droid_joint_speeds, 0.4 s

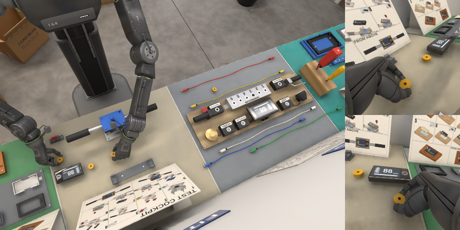R joints 19 54 -51 96 15 -33 94, 516 -269 17, 21 44 -87, 90 -43 0, 10, tips 13 23 104, 13 55 105, 5 36 56, -8 33 50, -18 33 46. L joints 49 8 -66 46 80 -34 0, 590 -48 17, -22 -45 -87, -90 43 1, 10, tips 12 -24 104, 13 -55 105, 6 -37 55, -8 -33 49, -17 -34 44. Torso joints 803. Base. Camera 869 12 1015, -32 25 -92, 43 90 9

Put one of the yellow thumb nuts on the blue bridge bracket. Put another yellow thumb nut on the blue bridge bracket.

[0.24, 0.28, -0.07, 0.49, 0.43, -0.22, -0.24, 1.00, -0.002, -0.013, 0.003, -0.003, 0.011, 0.002, 0.000, 0.000, 0.004, 0.000, 0.003, 0.001, -0.001, 0.003, -0.001, 0.15, 0.43, -0.17, 0.91, -0.42, -0.17, 0.94, 1.00, 0.000, 0.008, 0.004, -0.002, -0.008, 0.004, 0.000, -0.003, -0.005, -0.001, -0.002, -0.003, -0.001, -0.003, -0.002, 0.003, 0.000, 0.000, 0.000]
